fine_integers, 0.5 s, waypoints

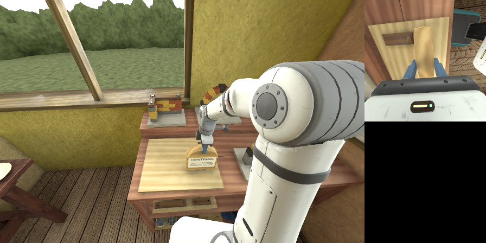R 453 110 218, 0 1 -100, -98 -18 0, 43. Base. Head 8 39. Camera 8 161 753, 77 10 -63, 13 -99 0
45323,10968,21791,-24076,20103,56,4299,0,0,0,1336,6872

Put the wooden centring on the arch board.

45293,10974,20566,-24085,20110,70,3326,23,0,0,1340,6872
